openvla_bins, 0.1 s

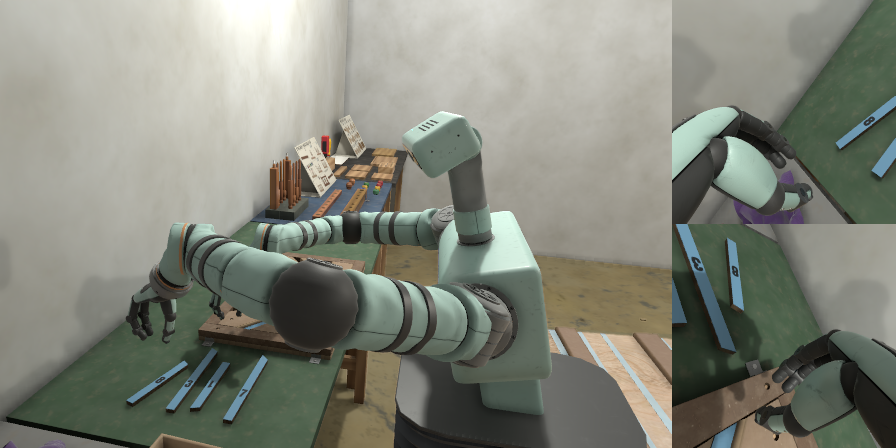R -253 213 1126, -5 93 38, -96 6 -28, 26, tips 13 20 105, 17 59 106, 3 59 106. L -304 186 796, -4 95 32, 93 15 -35, 26, tips 13 -20 104, 18 -58 105, 3 -59 105. Base. Camera 638, 4 -95 -32

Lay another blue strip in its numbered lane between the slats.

122 134 108 125 145 135 83 128 128 128 128 128 128 128 128 128 128 128 128 128 128 128 83 128 128 128 128 128 128 128 128 128 128 128 128
